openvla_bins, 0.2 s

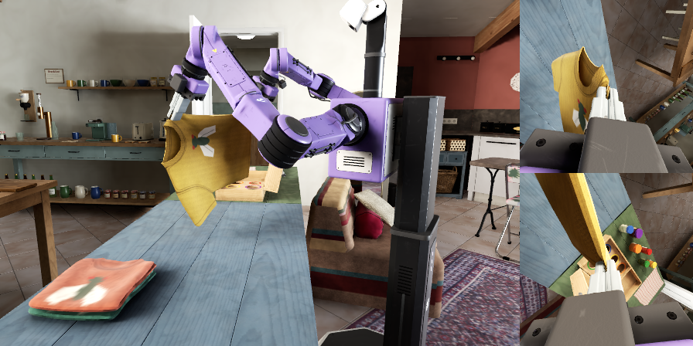R -33 -223 1262, -47 78 43, -73 -61 32, 4. L -230 -158 934, -47 77 44, -72 -62 32, 4. Base. Camera 1197, 0 -98 -19

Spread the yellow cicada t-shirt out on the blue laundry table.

115 126 128 131 112 132 11 135 128 119 132 112 131 12 128 128 128
